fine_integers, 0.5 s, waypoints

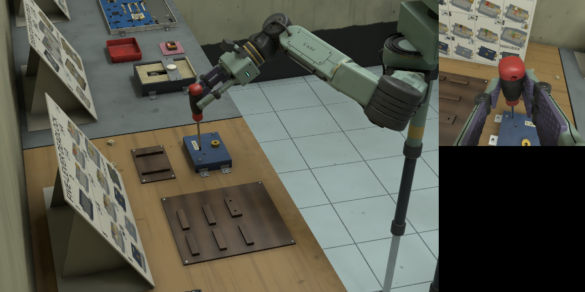R 754 8 207, 82 16 -55, 24 -97 9, 33. Base. Camera 982 1520 1063, -15 -82 -55, -98 18 -1
75361,828,20673,-27022,-4011,-14710,3252,0,0,0

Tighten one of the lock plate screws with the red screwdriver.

74640,-545,19680,-26206,-2079,-15584,2699,5,3,1
